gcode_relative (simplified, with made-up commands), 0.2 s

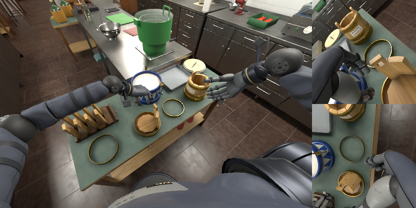R 415 -321 1176, 40 80 -44, 15 -53 -83, 96, tips 15 -12 123, 21 106 124, 4 106 125, -13 107 122, -28 104 102. L 520 -51 1015, 4 -9 -100, -26 96 -10, 28, tips 15 -25 124, 24 -68 125, 7 -68 125, -10 -40 62, -22 -40 56. Base. Head -14 53. Camera 122 -19 1528, 58 -14 -80, -24 -97 0

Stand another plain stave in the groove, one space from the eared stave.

T2 G91 G1 X11.0 Y53.6 Z-6.2 A0.1 B0.4 C0.8 S28.0
T2 M100 (ring) 0.1 0.2 1.2
T2 M100 (little) 0.6 0.2 1.0
